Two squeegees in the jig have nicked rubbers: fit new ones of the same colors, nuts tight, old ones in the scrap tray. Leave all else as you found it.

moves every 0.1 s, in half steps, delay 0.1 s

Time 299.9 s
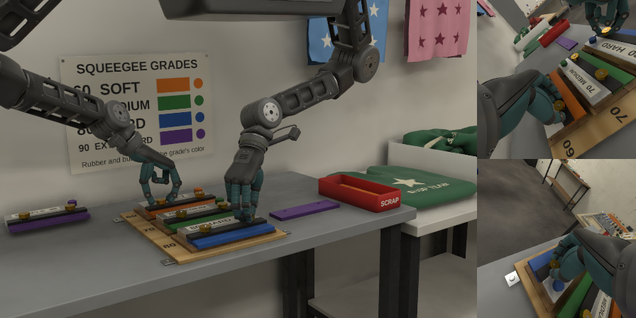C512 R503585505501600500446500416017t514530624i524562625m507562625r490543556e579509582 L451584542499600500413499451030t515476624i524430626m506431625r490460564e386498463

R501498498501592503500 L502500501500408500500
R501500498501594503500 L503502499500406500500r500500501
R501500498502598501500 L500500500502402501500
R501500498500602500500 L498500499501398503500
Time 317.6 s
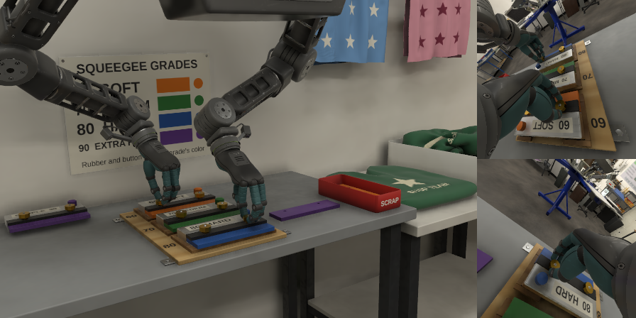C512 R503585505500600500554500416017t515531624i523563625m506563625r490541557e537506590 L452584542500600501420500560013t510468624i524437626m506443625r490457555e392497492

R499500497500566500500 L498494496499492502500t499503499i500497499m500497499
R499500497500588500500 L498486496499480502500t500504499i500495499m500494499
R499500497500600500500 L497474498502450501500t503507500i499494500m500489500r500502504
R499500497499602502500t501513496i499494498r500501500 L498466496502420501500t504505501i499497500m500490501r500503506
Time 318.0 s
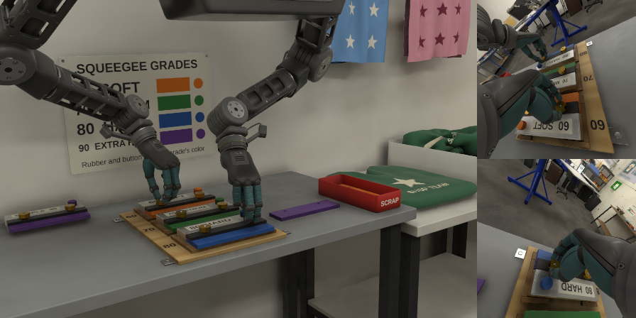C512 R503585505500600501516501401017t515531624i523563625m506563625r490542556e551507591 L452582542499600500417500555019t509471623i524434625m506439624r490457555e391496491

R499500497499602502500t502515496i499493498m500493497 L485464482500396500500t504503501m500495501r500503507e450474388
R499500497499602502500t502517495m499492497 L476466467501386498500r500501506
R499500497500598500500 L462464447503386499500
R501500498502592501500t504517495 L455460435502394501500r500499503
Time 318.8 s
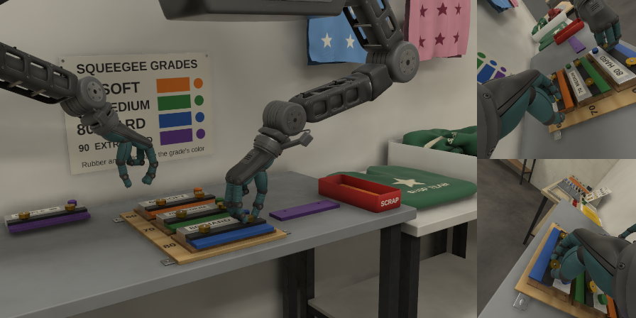C512 R503585504500600499410500457016t511532624i524562625m506563625r490543556e597510564 L440568527499600501426500433030t514476624i523431625m506431625r490460566e379481443

R500500500503548499500 L476480467500426500500
R500500500502538501500t510516495m500491496 L482488480500428500500
R500500500502532501500 L487490487500426500500
R501500498500520500500t512516495i498492497 L492494490500412500500
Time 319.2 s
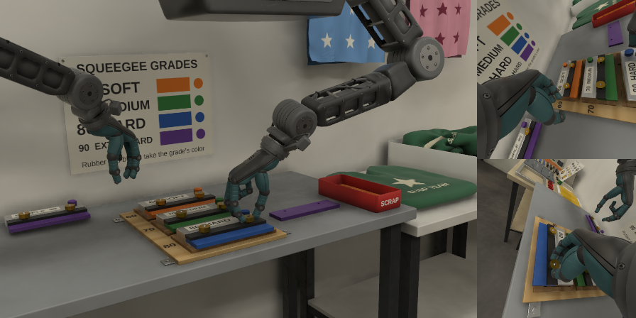C512 R503585504500600500401500490016t510532624i524562625m506563625r490543556e604509548 L435563520499600500469500405030t515476624i523431625m506431625r490460566e383475428

L498498496502396501500e538562488
R499500497501502498500 L499500502503402502500
L501498503502422501500
R499500497t512516495i497491497 L500500500499452502500
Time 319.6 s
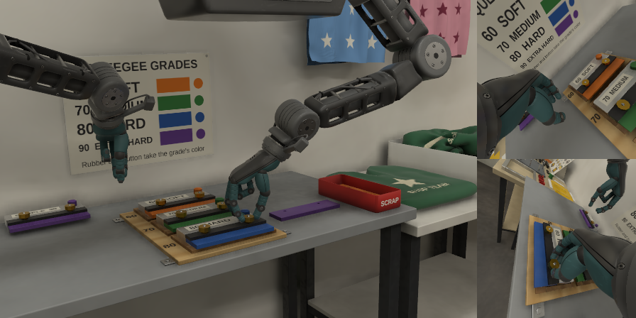C512 R504585505500600500400500498016t511532624i525563625m506562625r490543556e605508545 L434562518500600501532501405030t515476624i523431625m506431625r490460566e389484425

L500500500499478502500
L498502499
hold
hold
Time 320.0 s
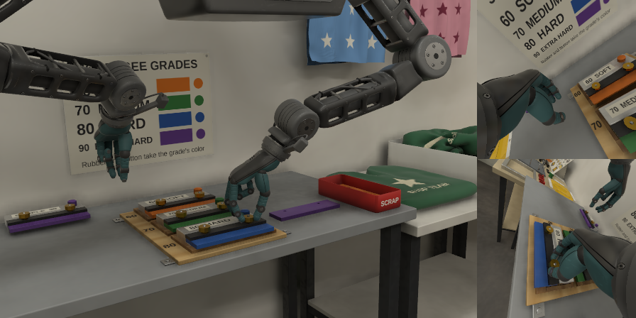C512 R503585504500600500400500498016t518532624i524562625m506562625r490543556e605509544 L433562518499600501552502414030t515476624i523431625m506431625r490460566e393491425

Rt504516495
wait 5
R500500500500480500500t502509498i499495499m500496499
R500500500500454500500t500501500i500499500m500499500
R499500502500430500500t500498500i500502500m500502500
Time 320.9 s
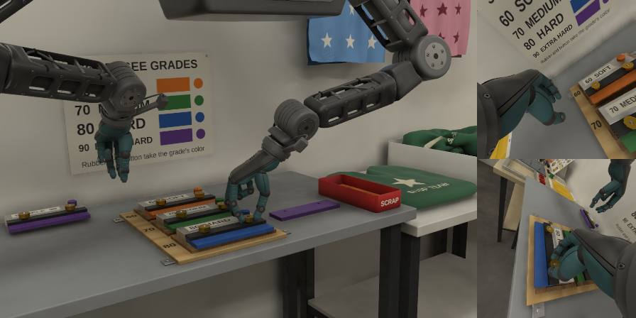C512 R503585504500600500400500498016t518532624i524562625m506562625r490543556e605509546 L433562518499600501551501414030t515476624i523431625m506431625r490460566e393491425

R500500500500416500500t499496500i500504500m500504500 L498502499
R499500502500408500500t499495500i500506500m500505500r500499502
R498500503498406499500t497494500m500504500r500499505
R499500502498408499500t497505500i500496500m500496500r500497510
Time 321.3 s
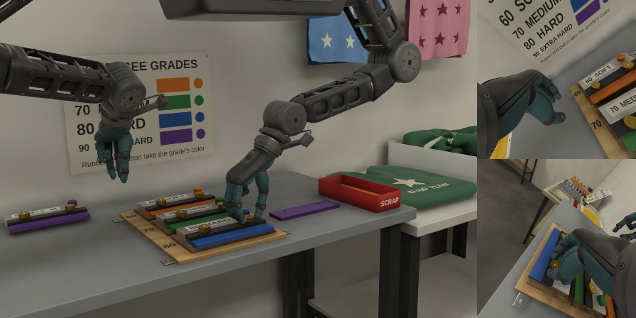C512 R503585504500600501417500444025t518527624i524567625m506567625r490543557e594510568 L433563518499600501551501414030t515476624i523431625m506431625r490460566e393491425

R500500500498420499500t498506500i500496500m500495500
R500500500498436499500t499506500i499496500m500495500
R500500500498462499500t500501500i499500500m501500500r500500501e441494537
R500500500500488500500t500508497i499497499m500497498r500500499
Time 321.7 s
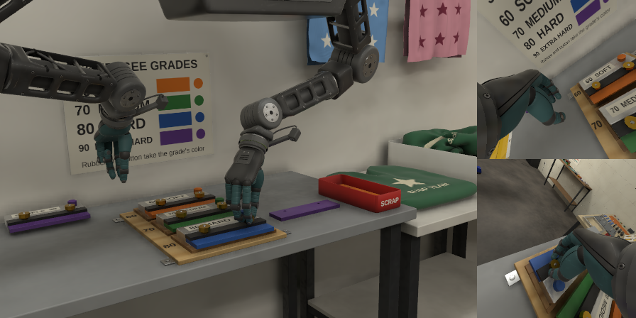C512 R504585504500600500459500409020t515529625i524564625m506564625r490540566e574509585 L433563518499600501551501414030t515476624i523431625m506431625r490460566e393491425

R500500500500520500500t501515495i499494498m500494497r500500497
R501500498500546500500t501518494i499492498m499492497
R499500497498570499500i499492498r500500497
R498500499500584500500m499491497r500500497
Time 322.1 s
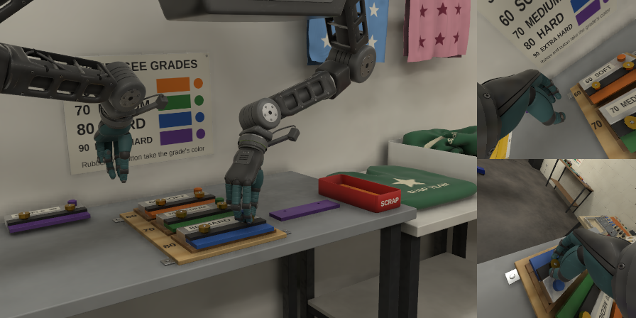C512 R504585505500600500452500412017t514531624i523563625m506564625r490540564e577509584 L433563518499600501551501414030t515476624i523431625m506431625r490460566e393491425

R497500501500592500500t504517494r500500497
R497498501502594501500t506517494m500490496r500500497
R497498501502592501500t508517495r500501497
R499498502502580501500
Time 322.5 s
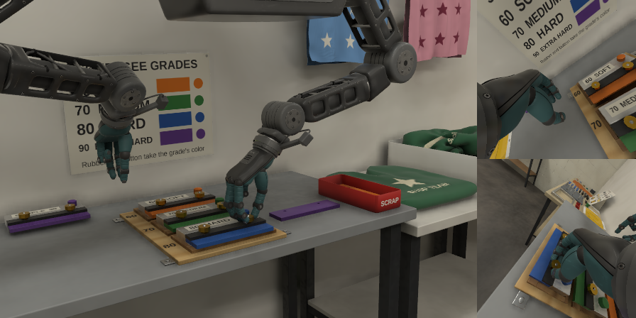C512 R504585504501600499411500454015t510532623i524561624m506564625r490540560e596510564 L433563518499600501551501414030t515476624i523431625m506431625r490460566e393491425

R498500503502564501500
R499500506502540501500t511517495m499489495r500501498
hold
R500500500
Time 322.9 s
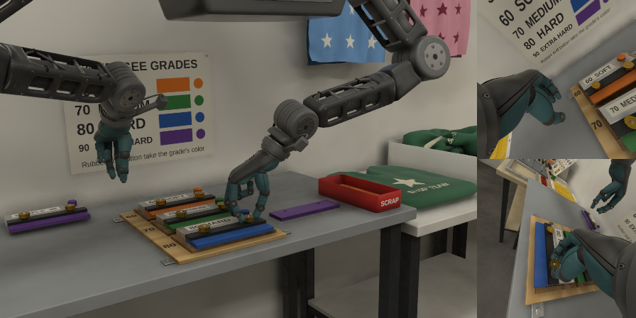C512 R504585504500600499400500497016t511532623i524563625m506563625r490541558e605509544 L433563518499600501551501414030t515476624i523431625m506431625r490460566e393491425

Rt511516495i498492497m500492497r500501499
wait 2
Rt508513496i498493498m500495498
Rt503504499i499498499m500498499
Rt500499500i500501500m500501500
Rt500497500i500503500m500503500
Rt501496500i500505500m500505500
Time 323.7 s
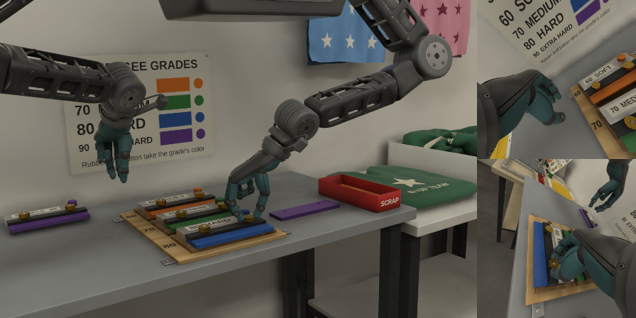C512 R503585505500600500400500499018t512531624i524565625m506563624r490543556e606509544 L433563518499600501551501414030t515476624i523431625m506431625r490460566e393491425

hold
Rt501497500i500501500m500502500r500500501
Rt501497500r500498505
R499498502t502497501i500500501m500501501r500499505
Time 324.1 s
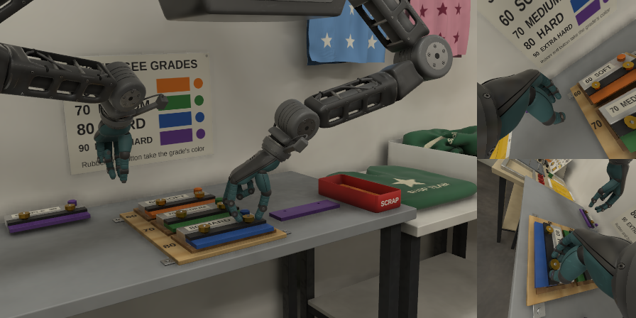C512 R504585504500600500400500499026t513527624i524569625m506568624r490543556e606509544 L433563518499600501551501414030t515476624i523431625m506431625r490460566e393491425

R499492502r500499505
R499484502r500499505
R501472503m500501500r500499505e503494511
R501464510500502500500
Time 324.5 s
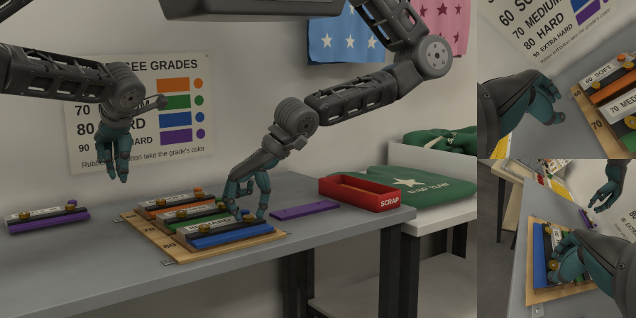C512 R503583505500600500400500499030t514524625i524569626m506569625r490541563e606508544 L433563518499600501551501414030t515476624i523431625m506431625r490460566e393491425

R499464537500506500500
R500470563500512500500
R501472592500516500500
R500470605500520500500
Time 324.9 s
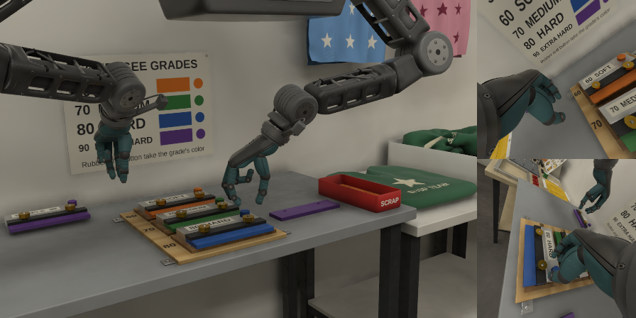C512 R503577511500600500400500503030t515524625i524569626m506569625r490540566e608506548 L433563518499600501551501414030t515476624i523431625m506431625r490460566e393491425

R499470614500522500500
R498468616500522500500
R500468617501522498500
R498468616503522499500
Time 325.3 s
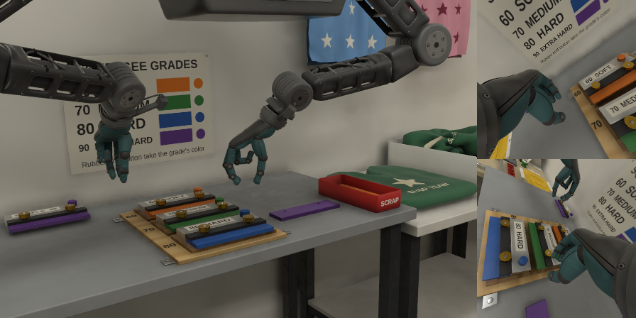C512 R503571533500600499402500517030t515524625i524569626m506569625r490540566e611499559 L433563518499600501551501414030t515476624i523431625m506431625r490460566e393491425

R498472604502520501500e504464551
R500476589500516500500
R501482561500510500500
R499492532500506500500
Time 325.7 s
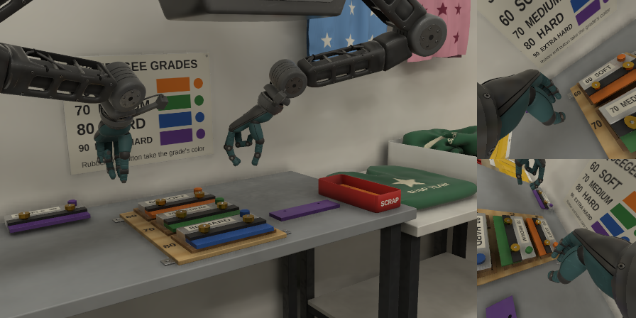C512 R503565554500600500405500531030t515524625i524569626m506569625r490540566e612492569 L433563518499600501551501414030t515476624i523431625m506431625r490460566e393491425

R499498509
hold
hold
hold
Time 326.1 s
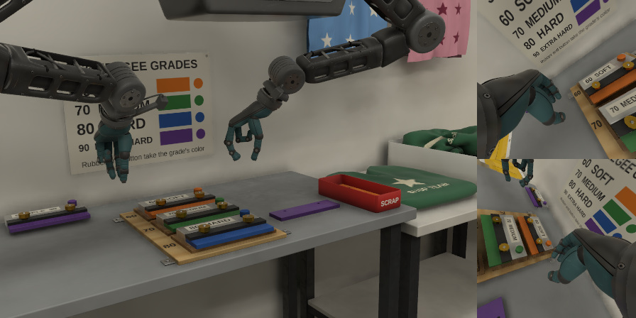C512 R503564558500600500406500533030t515524625i524569626m506569625r490540566e612490571 L433563518499600501551501414030t515476624i523431625m506431625r490460566e393491425

hold
hold
hold
hold
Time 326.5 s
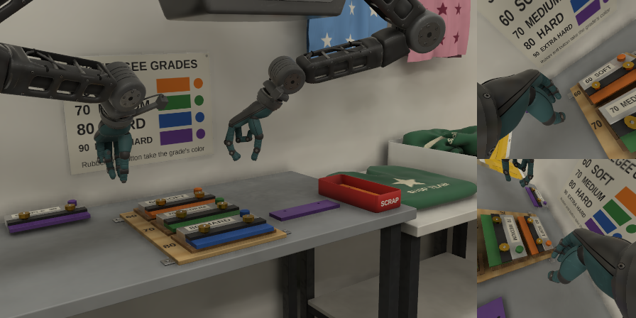C512 R503564558500600500406500533030t515524625i524569626m506569625r490540566e612490571 L433563518499600501551501414030t515476624i523431625m506431625r490460566e393491425

hold
hold
hold
hold
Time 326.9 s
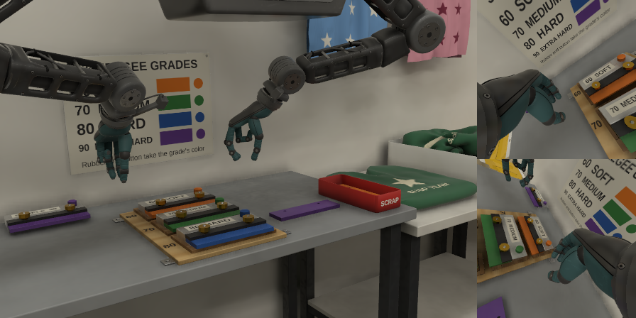C512 R503564558500600500406500533030t515524625i524569626m506569625r490540566e612490571 L433563518499600501551501414030t515476624i523431625m506431625r490460566e393491425

done
